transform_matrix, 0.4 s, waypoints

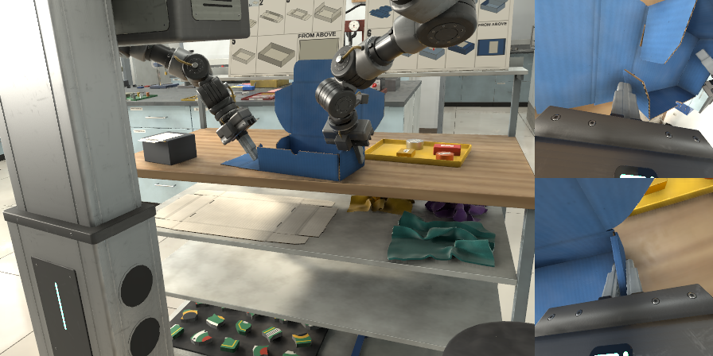R 559 -199 31, 57 -4 -82, -5 -100 2, 9. L 495 73 32, 4 -58 -82, -9 -81 57, 0. Base. Camera -507 -583 331, 81 50 -29, 51 -86 -5
right matrix: 0.817 -0.045 0.574 0.559 -0.027 -0.999 -0.039 -0.199 0.575 0.017 -0.818 0.031; gripper: 0.009
left matrix: 0.995 -0.087 0.039 0.495 -0.049 -0.814 -0.578 0.073 0.082 0.574 -0.815 0.032; gripper: 0.000
base: 0.000 0.000 0.000

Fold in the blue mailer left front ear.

right matrix: 0.807 -0.035 0.589 0.560 -0.008 -0.999 -0.048 -0.204 0.590 0.034 -0.807 0.021; gripper: 0.006
left matrix: 0.995 -0.086 0.041 0.491 -0.047 -0.817 -0.575 0.005 0.083 0.570 -0.817 0.031
base: 0.000 0.000 0.001
